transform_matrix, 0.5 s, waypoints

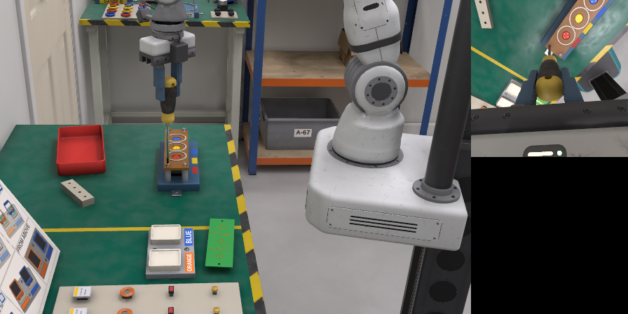R 482 82 231, 1 0 -100, -55 -84 -1, 31. Base. Camera 135 1241 691, 15 -88 -45, -98 -19 4
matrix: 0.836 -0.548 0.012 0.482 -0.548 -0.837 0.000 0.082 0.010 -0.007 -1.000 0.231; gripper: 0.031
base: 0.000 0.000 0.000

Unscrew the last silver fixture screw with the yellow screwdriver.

matrix: 0.967 -0.254 0.011 0.482 -0.254 -0.967 -0.001 0.081 0.010 -0.002 -1.000 0.237; gripper: 0.000
base: 0.001 0.000 0.000
